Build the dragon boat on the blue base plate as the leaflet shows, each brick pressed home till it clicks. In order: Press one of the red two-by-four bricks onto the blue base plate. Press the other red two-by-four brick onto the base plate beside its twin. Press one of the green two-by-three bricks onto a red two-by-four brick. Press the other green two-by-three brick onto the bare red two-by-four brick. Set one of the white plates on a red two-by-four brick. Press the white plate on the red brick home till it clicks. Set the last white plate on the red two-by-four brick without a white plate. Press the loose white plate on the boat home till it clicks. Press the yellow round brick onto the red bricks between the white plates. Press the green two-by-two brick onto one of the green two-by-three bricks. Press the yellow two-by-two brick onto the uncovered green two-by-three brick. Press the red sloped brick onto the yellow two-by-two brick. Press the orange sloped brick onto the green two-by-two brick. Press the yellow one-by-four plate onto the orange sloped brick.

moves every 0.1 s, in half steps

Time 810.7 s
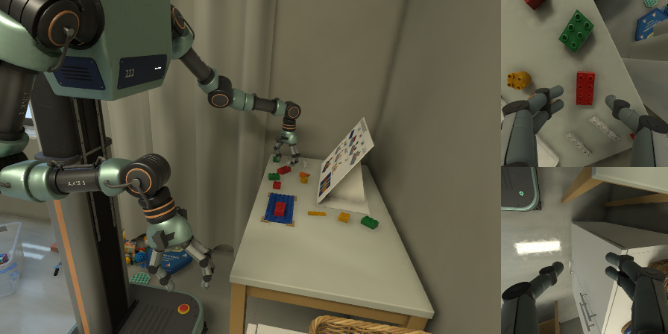C524 R475617365532593485594467493062t500460646i512539647m488539647e377568381 L547629566500600500430500571061t500540645i512462646m488461646e473552545

L497514500t500497500i500503500m500503500
L496530502t500495500i500505500m500505500
L497538500
L498536499t500495500i500505500m500505500
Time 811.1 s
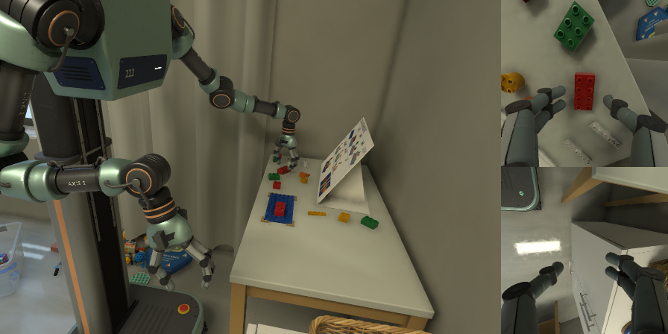C524 R475617365532593485594467493062t500460646i512539647m488539647e378568381 L547634566500600500430500571054t500536645i512465646m488465646e475552543

L498522499500500500500t500496500i500505500m500505500
Lt500496500i500505500m500505500
Lt500496500i500505500m500505500
Lt500496500i500504500m500505500
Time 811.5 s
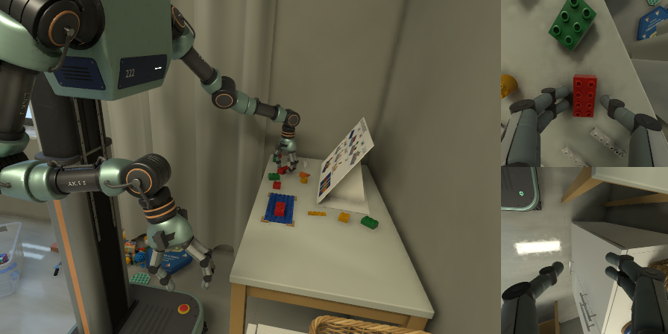C524 R475617365532593485594467493062t500460646i512539647m488539647e377568381 L547637566500600500430500571044t500531645i512471646m488470646e477551541

Lt500496500i500504500m500505500
Lt500496500i500504500m500505500
Lt500496500i500504500m500505500
Lt500496500i500504500m500505500
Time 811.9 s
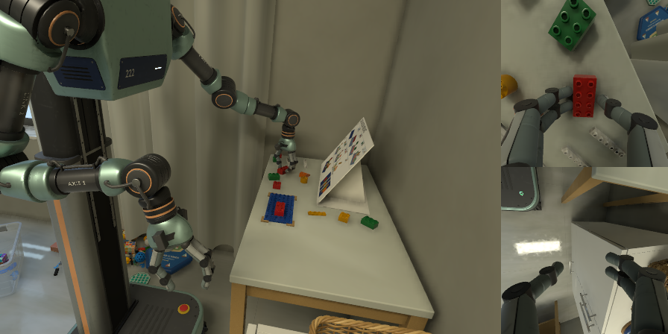C524 R475617365532593485594467493062t500460646i512539647m488539647e377568381 L547637566500600500430500571033t500526645i512475646m488476646e477551541

Lt500496500i500504500m500505500
Lt500496500i500504500m500505500
Lt500501500i500499500m500501500
Lt500491497i500506498m500507497
Lt500481493i500513496m500514495
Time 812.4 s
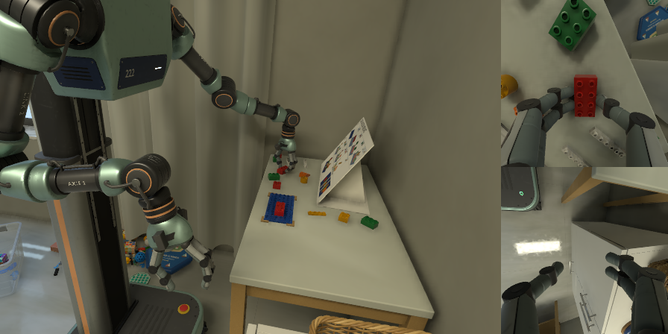C524 R475617365532593485594467493062t500460646i512539647m488539647e378568381 L547637566500600500430500571029t500524645i512478646m488479647e477551541

Lt500474489i500519493m500519492
L498494499t500476490m500519493
L498476499500498500500i500519494m500520493
L498456496501496498500i500519493
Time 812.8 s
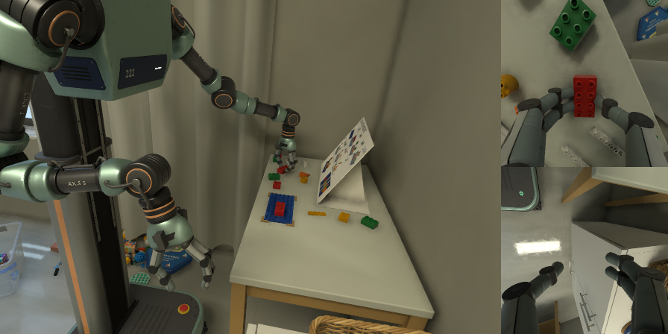C524 R475617365532594485594467493062t500460646i512539647m488539647e378568381 L547636566500600500429500571026t500522645i512479646m488480646e476551542

L496448482504494491500
L491452464508490486500
L489456453507488483500
L488460440507486476500
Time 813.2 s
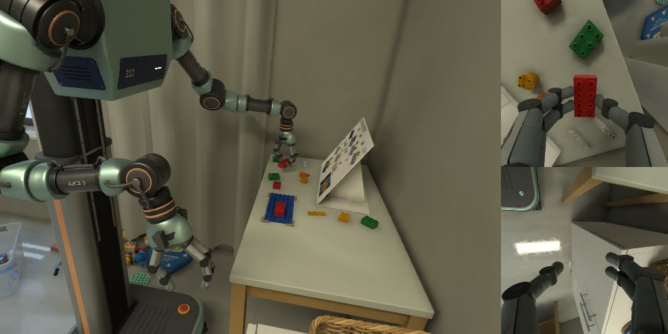C524 R475617365532593485594467493062t500460646i512539647m488539647e377568381 L546626560509600505425503566026t500522645i512479646m488480646e463555548

L487468425509484467500
L483472410505482465500
L482476397498480464500
L483482390492478473500
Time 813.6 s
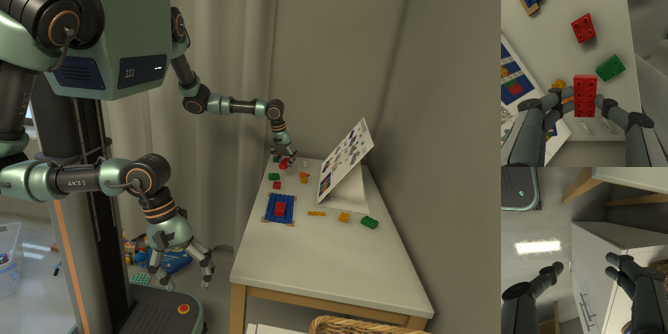C524 R475617365532593485594467493062t500460646i512539647m488539647e378568381 L544620542531594511420520557026t500522645i512479646m488480646e447561548

L484488391486478485500
L485492389481478499500
L487498390481480513500
L489504391481480526500
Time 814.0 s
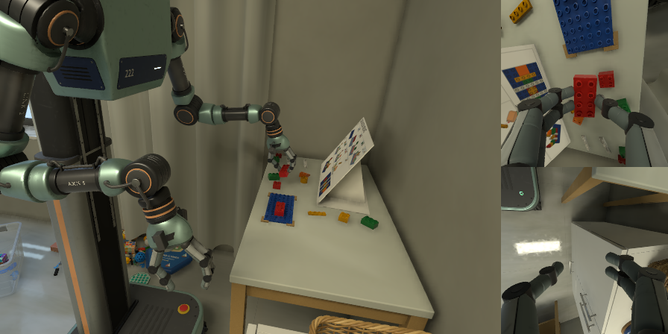C524 R475617365532593485594467493062t500460646i512539647m488539647e378568381 L541619519532595505413527540026t500522645i512479646m488480646e445569533

L490512393483478537500
L490522400488478541500
L491536413495482535500
L491548437497486525500
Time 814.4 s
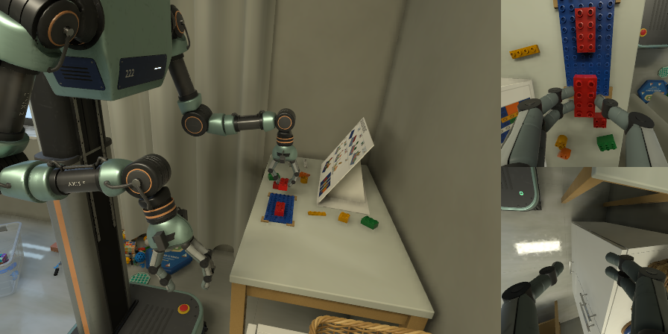C524 R476617364532594485594467493062t500460646i512539647m488539647e378568381 L539624498505600500403505524026t500522645i512479646m488480646e457572511

L493548468499490512500
L497538493
L496520502
hold
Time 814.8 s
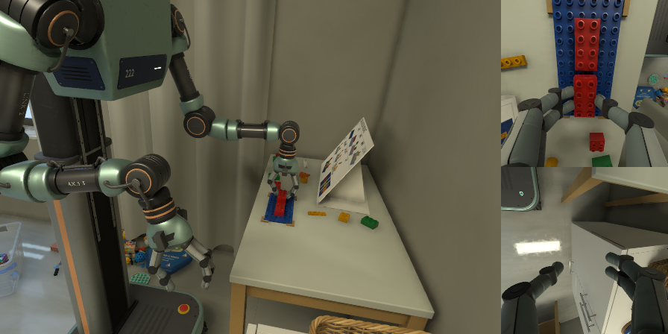C524 R475617365532593485594467493062t500460646i512539647m488539647e377568381 L538632494500600500402500520026t500522645i512479646m488480646e459572506

hold
L500498500
hold
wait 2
L498504496
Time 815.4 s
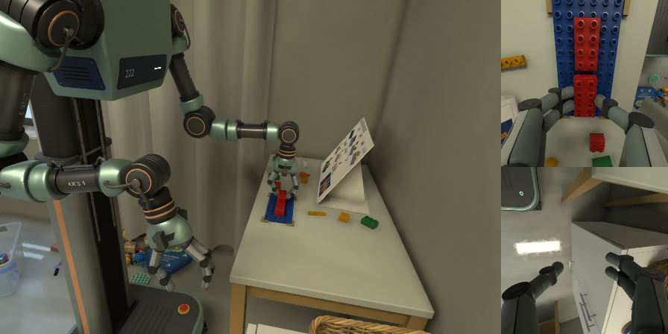C524 R475617364532594485594467493062t500460646i512539647m488539647e378568381 L538632494500600500402500520026t500522645i512479646m488480646e459572506

L497510490498500499500
L497512490
L498510496
L501504498
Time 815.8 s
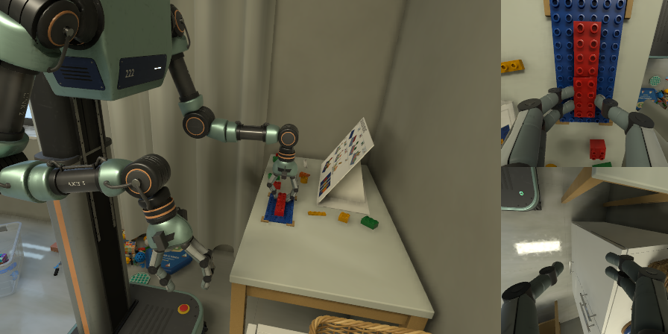C524 R475617364532593485594467493062t500460646i512539647m488539647e378568381 L538635493501600499402501520026t500522645i512479646m488480646e459572505

L503500500
L501500498
L497500498
L493500500
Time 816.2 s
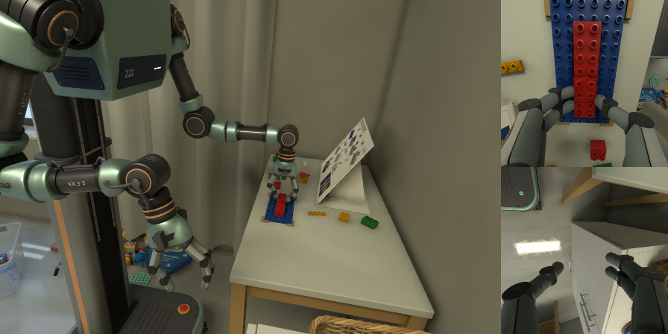C524 R475617364532594485594467493062t500460646i512539647m488539647e378568381 L538635492501600499402501520026t500522645i512479646m488480646e459572505

L493500503
L497500505
L501500506
L502500504
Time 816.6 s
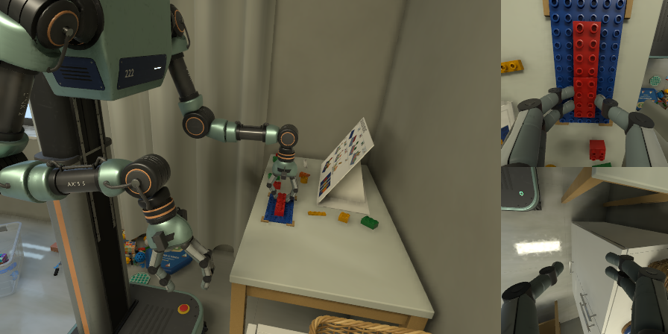C524 R475617364532593485594467493062t500460646i512539647m488539647e378568381 L537635493501600499402501520026t500522645i512479646m488480646e459572505

L504502501
L503504500
L498506499
L497506500
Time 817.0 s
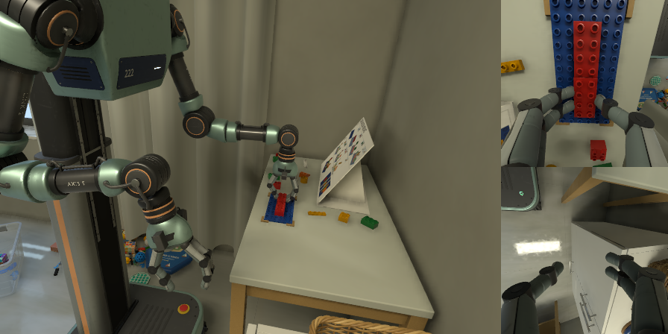C524 R475617364532593485594467493062t500460646i512539647m488539647e378568381 L538635493501600499402501520026t500522645i512479646m488480646e459572505

L497506500
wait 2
L497512500500500500500
L497520500
L497526500
L497530500
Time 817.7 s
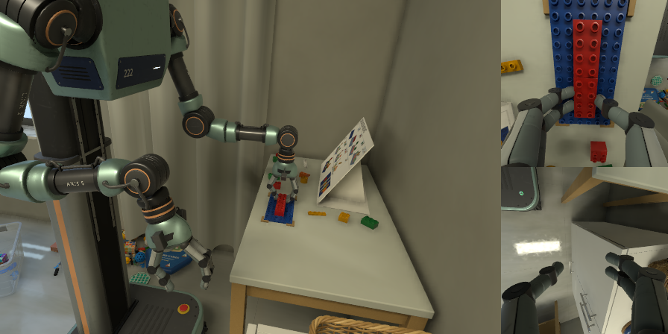C524 R475617364532593485594466493062t500460646i512539647m488539647e378568381 L538636493501600499402502520025t500522644i512480645m488480646e459572505

hold
L497524500
L497518500
L497512500
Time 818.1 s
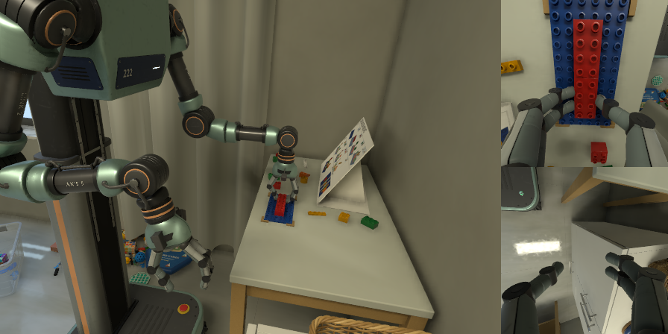C524 R475617364532593485594466493062t500460646i512539647m488539647e378568381 L538636492502600499402502520025t500523644i512480645m488481646e459572505

L497508500
L497504500
hold
hold
L497500500t500481493i500513496m500514495
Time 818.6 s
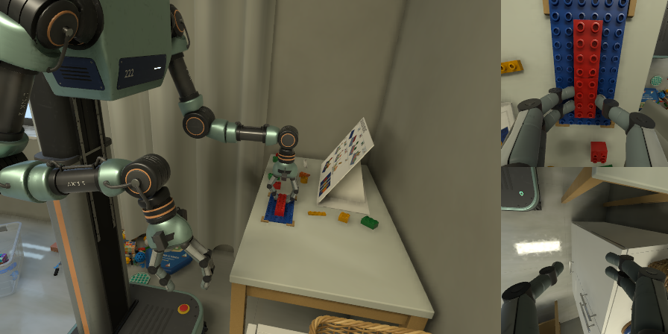C524 R475617364532593485594467493062t500460646i512539647m488539647e378568381 L538636492501600499402501520026t500523644i512480645m488481646e459572505

L497496500t500494498i500505499m500505499
Lt500501500i500499500m500499500
L497494500t500502500i500498500m500498500
L497476500500502500500t500503500i500497500m500497500
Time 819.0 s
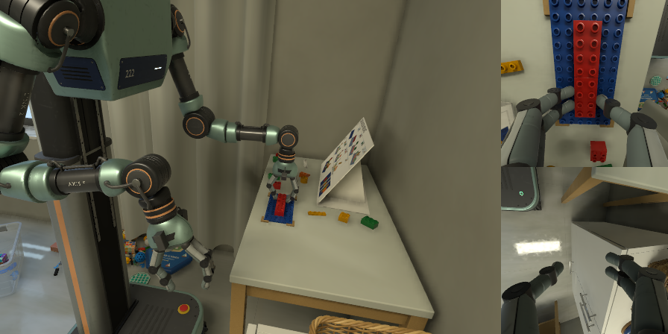C524 R475617364532594485594467493062t500460646i512539647m488539647e378568381 L538635492501600499402501520031t500526645i512478646m488478646e459572505

L498456506500508497500t500503500i500496500m500496500
L498442520500520486500t500512500i500488500m500486500
L494440540503532475500t500513500i500486500m500485500
L489450554506538467500i500488500m500488500
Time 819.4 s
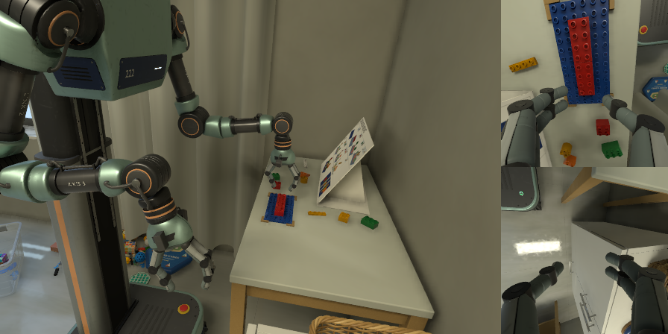C524 R475617364532594485594467493062t500460646i512539647m488539647e378568381 L537624498513599500408512537054t500537645i512466646m488466646e453573510

L488464565510540465500t500505500
L487476570516540467500t500502501i500497501
L490482573520540472500
L491488582523544485500m500499500
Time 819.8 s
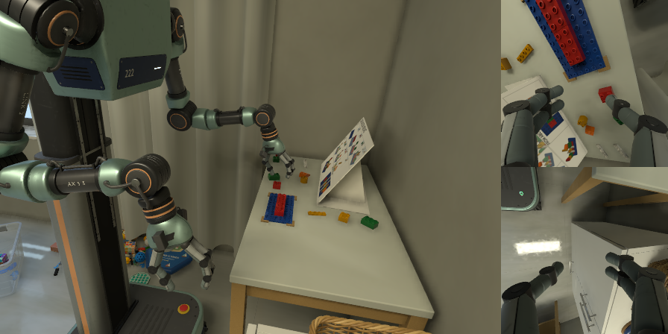C524 R475617364532593485594467493062t500460646i512539647m488539647e378568381 L536619513535594504427524564062t500540646i512461647m488462646e440572527

L490492586524546497500
L492496587523546509500
L493500586519546521500
L497506576512542531500
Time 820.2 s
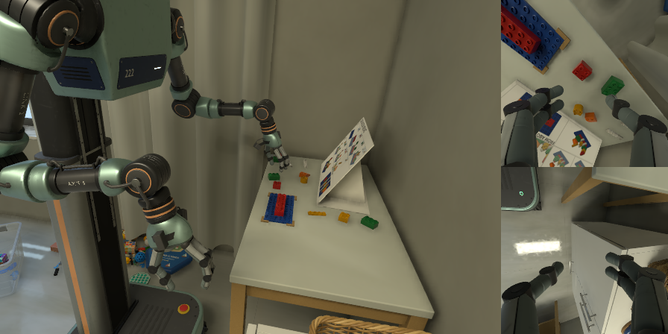C524 R475617365532593485594467493062t500460646i512539647m488539647e378568381 L534619531527596507451507587062t500540646i512461647m488462646e440564545

L498510572505538538500
L497520567498538538500
L496530561493536534500
L496540544494530525500
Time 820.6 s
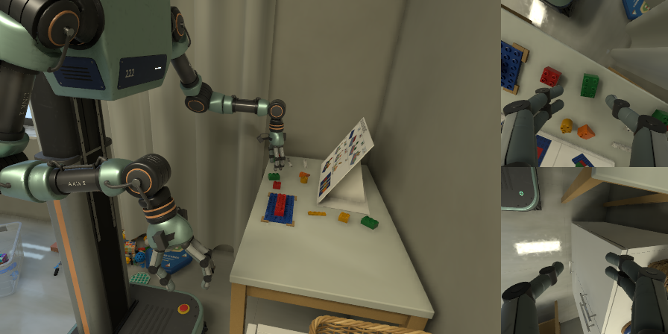C524 R475617365532593485594467493062t500460646i512539647m488539647e378568381 L533624545503600501475500597062t500540646i512461647m488462646e451559549

L497540522498522513500
L495526507499512504500
L497508500
hold
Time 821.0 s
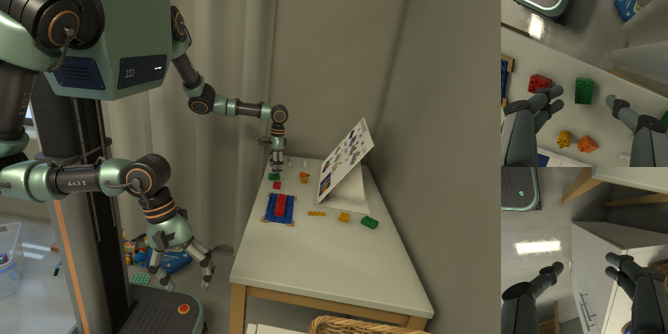C524 R475617365532593485594467493062t500460646i512539647m488539647e378568381 L533629546499600500483500598062t500540646i512461647m488462646e455559547

hold
hold
L500516497501502498500t500495500i500505500m500505501
L500532497501504498500
L498540499t500495500i500505500m500505500
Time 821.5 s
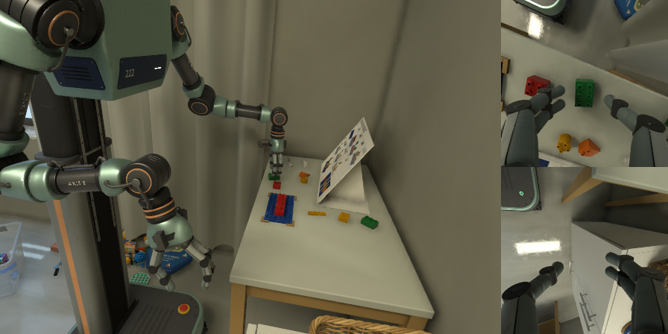C524 R475617365532593485594467493062t500460646i512539647m488539647e378568381 L533632546500600500484500599057t500538646i512463647m488463647e455561545

L498534499t500495500i500505500m500505500
L497522500t500495500i500506500m500506500
Lt500495500i500506500m500505500
Lt500494500i500506500m500506500
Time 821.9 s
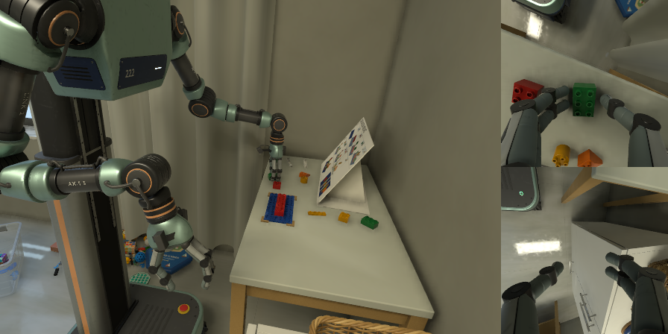C524 R475617365532594485594467493062t500460646i512539647m488539647e378568381 L533638546500600500484500599044t500531646i512470647m488471647e456562543

Lt500494500i500506500m500506500
Lt500494500i500506500m500506500
Lt500494500i500506500m500506500
Lt500494500i500506500m500506500
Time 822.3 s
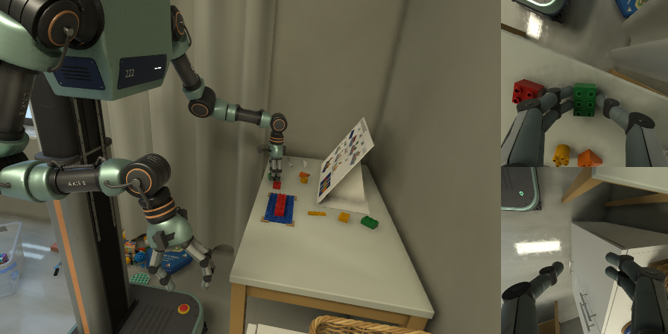C524 R475617365532594485594467493062t500460646i512539647m488539647e378568381 L533638546500600500484500599030t500524646i512477647m488477647e456562543

Lt500499500i500503500m500502500
Lt500490496i500508497m500507497
Lt500480492i500515494m500515494
Lt500473488i500520492m500520492
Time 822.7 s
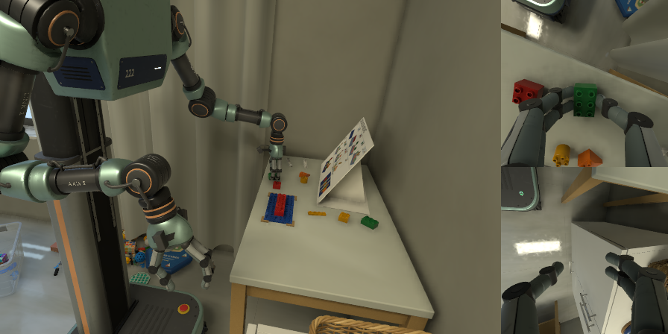C524 R475617365532594485594467493062t500460646i512539647m488539647e378568381 L533638546500600500484500599026t500522645i512479647m488479646e456562543

hold
hold
L498478499500498500500m500520493
L498458496501492498500
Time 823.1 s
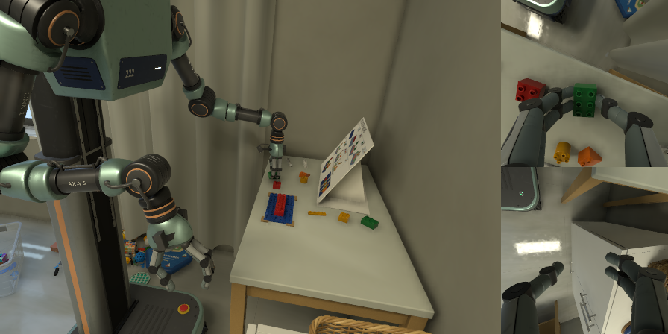C524 R475617365532594485594467493062t500460646i512539647m488539647e378568381 L533635546500600500483500599026t500522645i512479647m488479646e455562543

L499442487504480488500
L499438474506468477500
L499448460506466470500
L499458450504464466500
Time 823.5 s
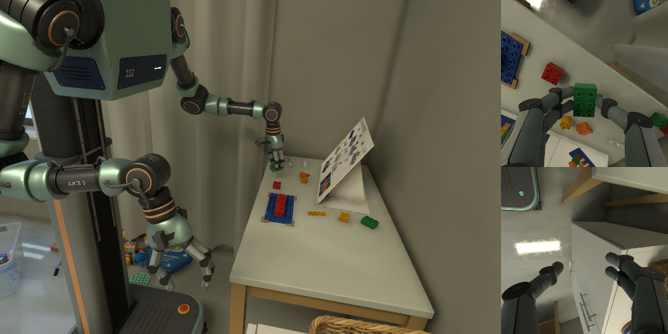C524 R475617365532593485594467493062t500460646i512539647m488539647e378568381 L534624540516598506463500593026t500522645i512479647m488479646e447560548

L501470444499464467500
L501474440494462467500
L505480435489460475500
L507484429481456482500
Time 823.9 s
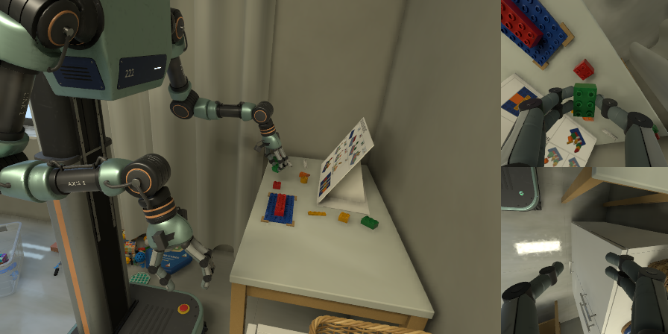C524 R475617365532593485594467493062t500460646i512539647m488539647e378568381 L535619527534594508439515578026t500522645i512479647m488479646e438565544

L508488427479456492500
L506492426477458501500
L508496430476460513500
L509500435479462522500
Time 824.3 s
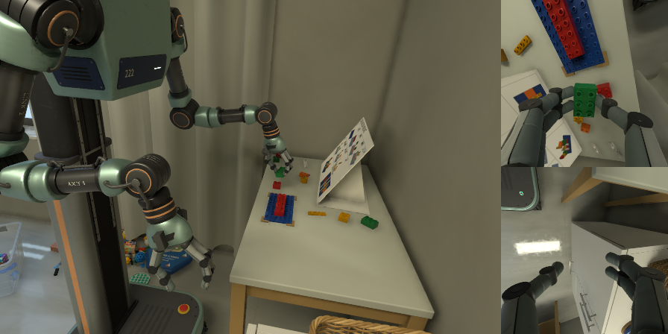C524 R475617364532593485594467493062t500460646i512539647m488539647e378568381 L537618512529596503418523552026t500522645i512479647m488479646e441571530

L508504440484464530500
L509510443488464534500
L509520445491464533500
L506530450496466529500
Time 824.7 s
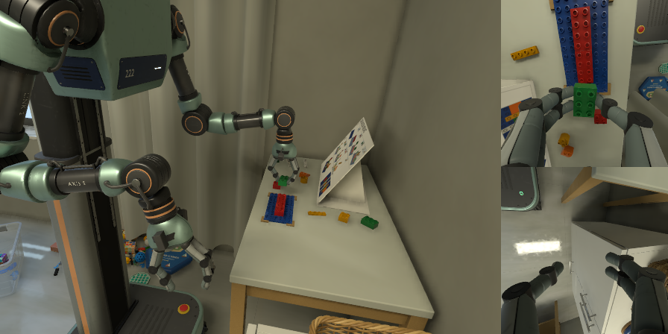C524 R475617364532594485594467493062t500460646i512539647m488539647e378568381 L539622500506600500404505527026t500522645i512479647m488479646e456572514

L502536470499476519500
L499536487500486507500
L498524499499492502500
hold
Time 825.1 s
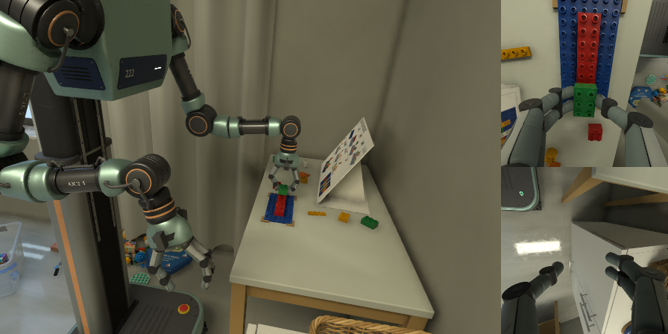C524 R475617365532593485594467493062t500460646i512539647m488539647e377568381 L538628497499600499401499517026t500522645i512479647m488479646e460571509

hold
hold
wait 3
L496506499501500498500
L494512501
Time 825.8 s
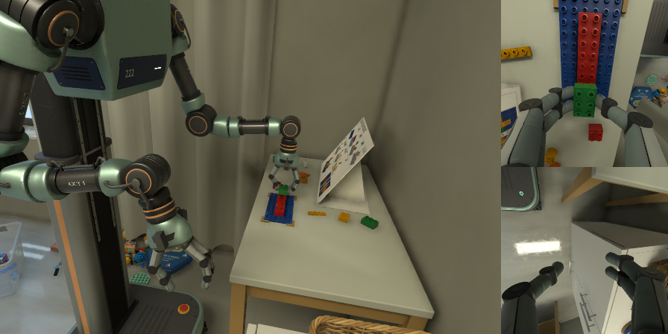C524 R475617364532593485594467493062t500460646i512539647m488539647e378568381 L539629497500600500402500517026t500522645i512479647m488479646e460571509

L496512499501500498500
L498508499
L500504500
L502502501
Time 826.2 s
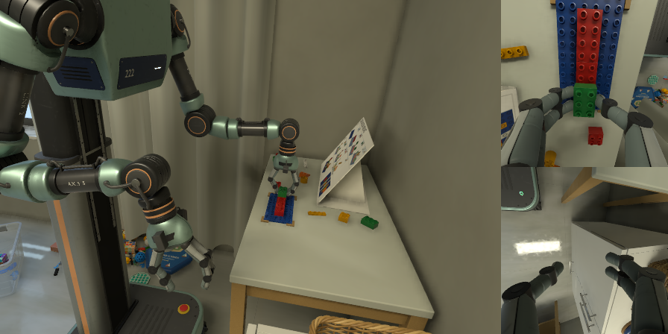C524 R475617364532593485594467493062t500460646i512539647m488539647e378568381 L538631497500600500402500517026t500522645i512479646m488479646e459571509

L500502503
L497502505
L493502503
L492502501
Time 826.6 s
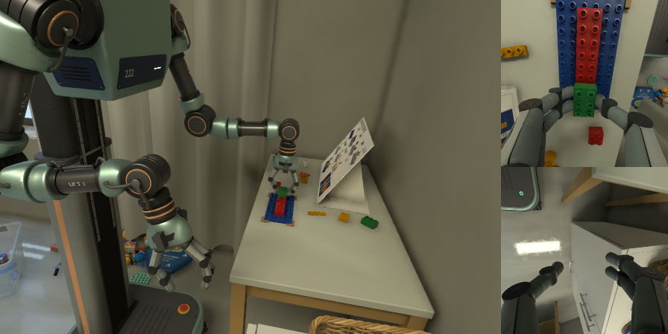C524 R475617364532594485594467493062t500460646i512539647m488539647e378568381 L538631497500600500402500517025t500522645i512479646m488479646e459571509

L495500497
L499500494
L502500497
L502502501
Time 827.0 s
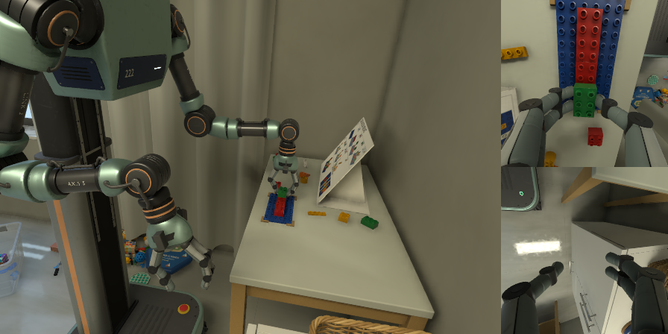C524 R475617365532593485594467493062t500460646i512539647m488539647e378568381 L538631497500600500402500517025t500522645i512479646m488479646e459571508

L500504503
L498506503
hold
hold
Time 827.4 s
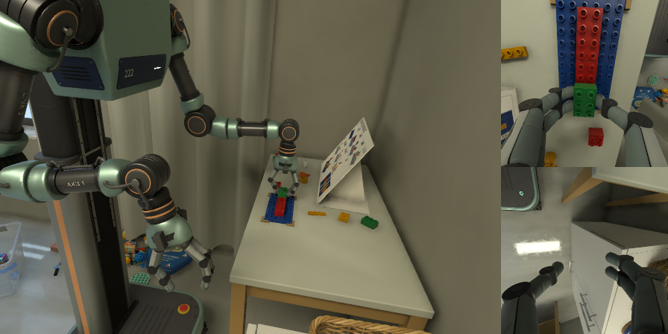C524 R475617364532593485594467493062t500460646i512539647m488539647e378568381 L538631497501600500402501517025t500522645i512479646m488479646e460571508

L497512500
L497520500
L497522500
L499526502
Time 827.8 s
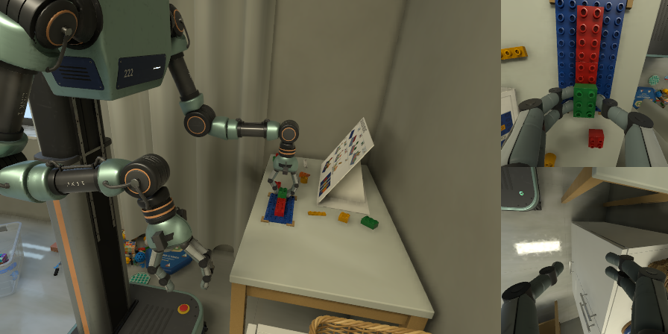C524 R475617364532593485594466493062t500460646i512539647m488539647e378568381 L538632497501600500402501517025t500522645i512480646m488479646e460571508

hold
hold
L496520502
L496514502
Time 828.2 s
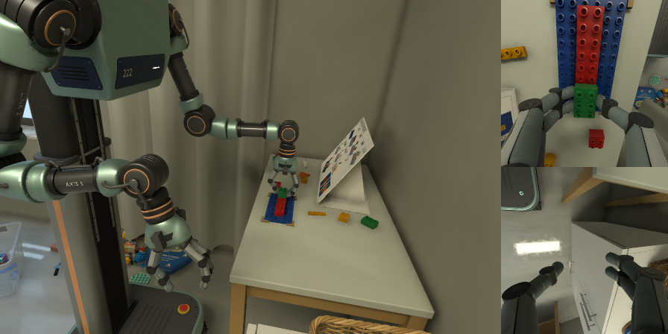C524 R475617364532593485594466493062t500460646i512539647m488539647e378568381 L538632497501600500402501517025t500522645i512480646m488480646e460571508

L496508502
L496506502
L497504500
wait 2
L497502500t500487496i500510497m500510497
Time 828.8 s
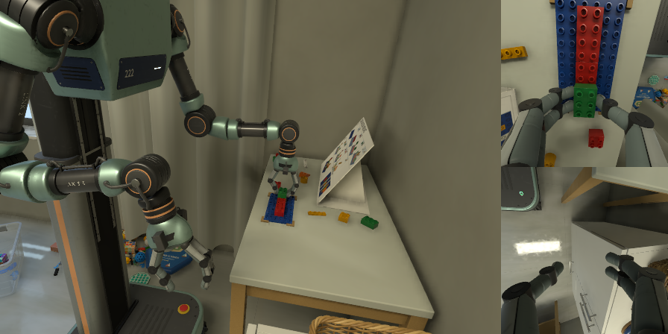C524 R475617364532593485594467493062t500460646i512539647m488539647e378568381 L538632497501600500402501517026t500522645i512480646m488480646e459571508

L497498500t500499500i500501500m500501500
Lt500501500i500499500m500499500
L499494502t500502500i500498500m500498500
L497480500t500503500i500497500m500497500
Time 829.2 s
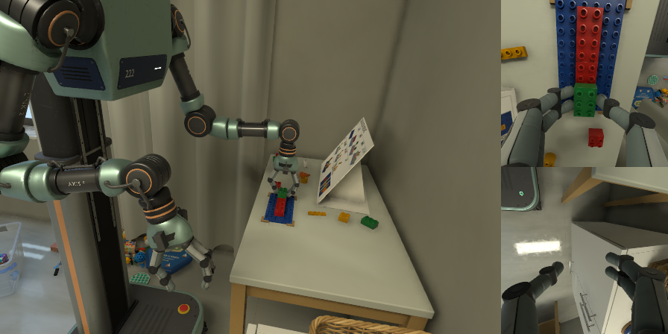C524 R475617364532594485594467493062t500460646i512539647m488539647e378568381 L538631497500600500402500517031t500525645i512477646m488477646e459571508

L496460502500500497500t500506500i500493500m500493500
L483442503501502491500t500506500
L465432505500504486500t500504500
L437446506502506480500
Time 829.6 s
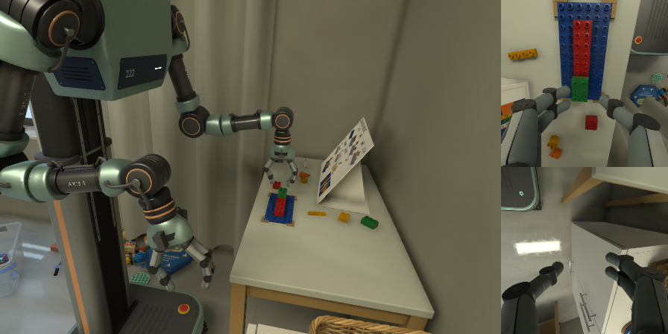C524 R475617364532594485594467493062t500460646i512539647m488539647e378568381 L534619497508600500402508519043t500531645i512471647m488471647e454573511

L411468511502508477500i500499500m500499500
L399490511505508476500
L398500513505508476500
L399504511503506478500
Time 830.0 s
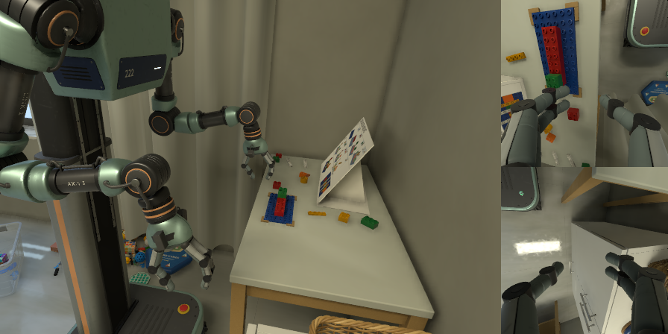C524 R475617364532593485594467493062t500460646i512539647m488539647e378568381 L513617500525597502406524525043t500531645i512470647m488470647e426575516

L409502511502506480500
L425498508503504485500
L447494506503504490500
L470496504
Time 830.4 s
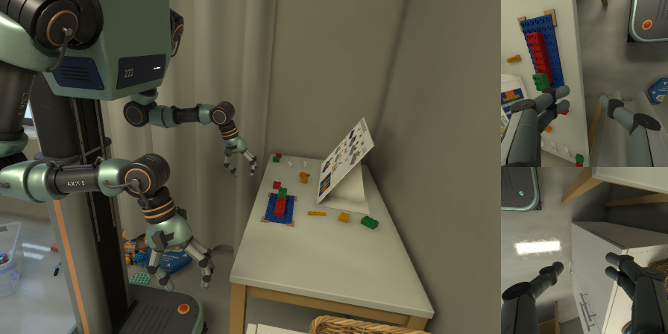C524 R475617364532593485594466493062t500460646i512539647m488539647e378568381 L499617501535593503410533529044t500531645i512470647m488470647e404569519

hold
hold
hold
hold
hold
